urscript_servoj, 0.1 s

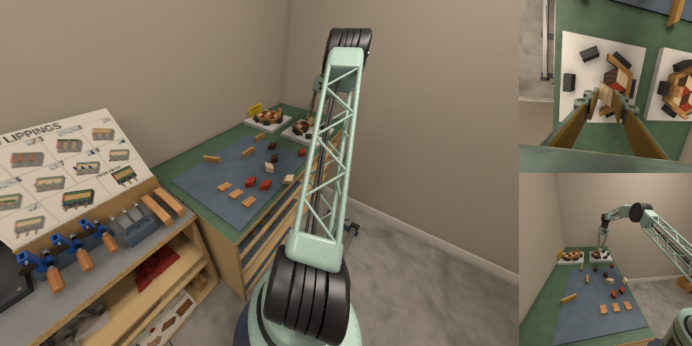R joints 70 55 49 10 75 -162, 443 -954 129, 17 2 -99, 99 0 17, 35. Torso joints 23. Base. Head -52 41. Camera 32 143 601, 47 -59 -66, -79 -62 0
servoj([1.2164, 0.9557, 0.8504, 0.1732, 1.3010, -2.8276])
rq_move(204)
set_torso([0.023])
set_base([0.000, 0.000, 0.0000])
set_head([-0.9054, 0.7162])

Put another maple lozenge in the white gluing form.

servoj([1.2212, 0.9857, 0.8024, 0.1843, 1.2912, -2.8312])
rq_move(212)
set_base([0.000, 0.000, 0.0001])
